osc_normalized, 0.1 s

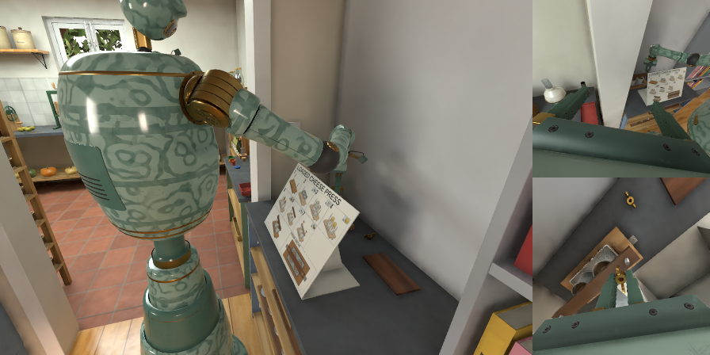R 516 -393 177, -2 -2 -100, -94 -33 2, 17. L 464 301 571, 40 -80 -45, -91 -40 -10, 110. Base. Camera -392 -657 593, 77 51 -38, 55 -83 -1

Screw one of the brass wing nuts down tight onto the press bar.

[-0.015, -0.036, -0.004, 0.000, 0.000, 0.000, 1.00, 0.000, 0.000, 0.000, 0.000, 0.000, 0.000, -1.00, 0.000, 0.000, 0.000]
